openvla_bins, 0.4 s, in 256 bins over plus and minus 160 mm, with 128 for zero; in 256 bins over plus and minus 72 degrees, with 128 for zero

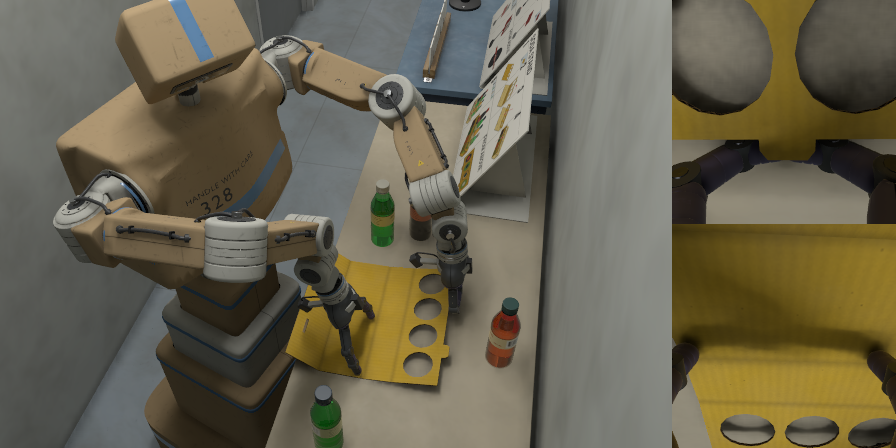R 55 232 1334, 38 70 60, 23 -71 67, 116, tips 0 -67 146, 0 66 147. L 254 170 1397, 18 75 64, 24 -66 71, 0, tips 0 7 130, 0 -4 130. Base. Camera 1916, -5 -70 -72

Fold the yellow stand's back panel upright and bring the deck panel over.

128 128 128 128 128 128 233 128 128 128 128 128 128 112 102 107 125 125 130 0 128 128 128 128 128 128 128 128 128
